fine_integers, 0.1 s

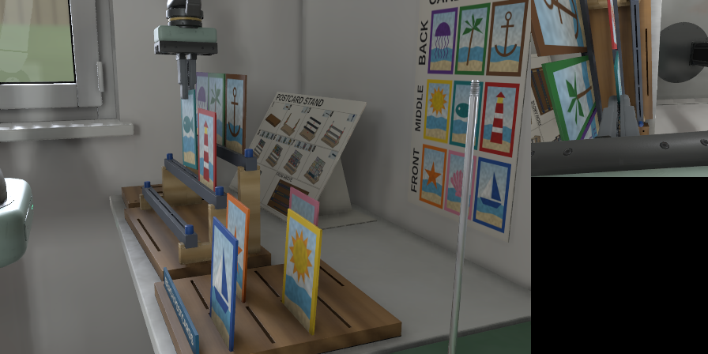R 441 13 289, -2 -9 -100, -100 -5 2, 2. Base. Camera 226 -974 348, 35 91 -22, 93 -35 0
44069,1266,28917,22226,-21091,744,170,0,0,0

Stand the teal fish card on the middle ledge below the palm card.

44175,1326,28735,22252,-21106,761,0,6,-1,0
